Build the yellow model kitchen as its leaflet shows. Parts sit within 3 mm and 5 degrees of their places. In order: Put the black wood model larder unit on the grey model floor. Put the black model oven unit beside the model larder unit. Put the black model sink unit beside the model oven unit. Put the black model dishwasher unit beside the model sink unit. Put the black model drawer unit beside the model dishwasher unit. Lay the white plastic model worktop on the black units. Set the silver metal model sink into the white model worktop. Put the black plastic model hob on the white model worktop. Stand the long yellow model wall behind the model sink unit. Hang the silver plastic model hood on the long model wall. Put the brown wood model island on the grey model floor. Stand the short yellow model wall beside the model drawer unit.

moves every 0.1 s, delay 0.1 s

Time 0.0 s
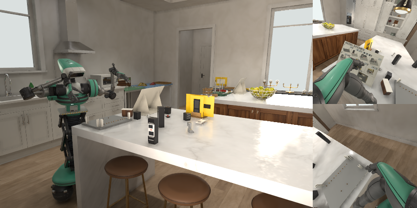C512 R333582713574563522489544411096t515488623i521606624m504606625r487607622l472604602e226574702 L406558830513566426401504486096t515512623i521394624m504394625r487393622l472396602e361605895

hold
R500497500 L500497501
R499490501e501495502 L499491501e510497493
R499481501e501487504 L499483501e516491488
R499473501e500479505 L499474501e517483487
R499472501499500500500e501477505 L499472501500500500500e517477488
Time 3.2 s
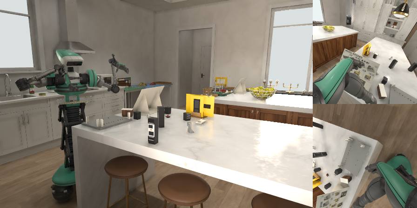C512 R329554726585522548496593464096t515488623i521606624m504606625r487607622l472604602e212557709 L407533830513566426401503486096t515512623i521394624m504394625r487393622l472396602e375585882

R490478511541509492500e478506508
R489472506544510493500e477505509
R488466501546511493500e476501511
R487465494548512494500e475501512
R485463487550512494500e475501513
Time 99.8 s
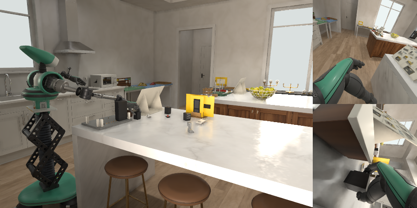C512 R453627743560564452562500578050t515513625i523580626m506576626r490540566l479539560e356571686 L287569856569566469459500409096t515512623i521394624m504394625r487393622l472396602e165565829

Rt500499500i500495500m500499500
Ri500494500m500500499
Ri500494500
Ri500494500
Rt500505499i500498499m500497499
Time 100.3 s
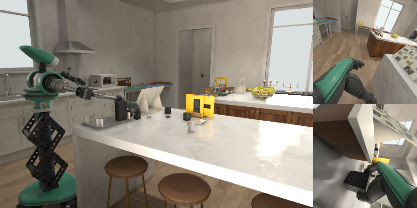C512 R453627743560564452562500578047t515512625i523572626m506574625r490540566l479539560e356571686 L287569856569566469459500409096t515512623i521394624m504394625r487393622l472396602e165565829

Rt501514498i500496498m500494498r500500498l500500498
Rt501522497i499492498m500491498r500500497l500500497
Rt501521497i499490498m499491498r500500497l501500497
Rt501521496i499489498m499489497r500500497l501500497
Ri499488498r500500497
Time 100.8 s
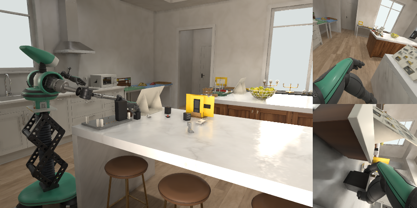C512 R453627743560564452562500578043t515515624i524573625m506573625r490540563l479539557e356571686 L287569856569566469459500409096t515512623i521394624m504394625r487393622l472396602e165565829

Rr500500497l500500498
Rt501521497i499489498r500500497l500500498
hold
R500492500r500501498l500501498
R499479500
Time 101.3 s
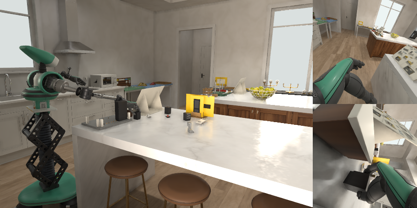C512 R453625743560564452562500578043t515514624i524572626m506572625r491540558l479540553e356571686 L287569856569566469459500409096t515512623i521394624m504394625r487393622l472396602e165565829

R498463500500499500500
R497452500500497500500r499501498l500501499e502478484
R496445499500497500500
R495442498500496500500
R494443498500496501500m500490497r500502499l500501499
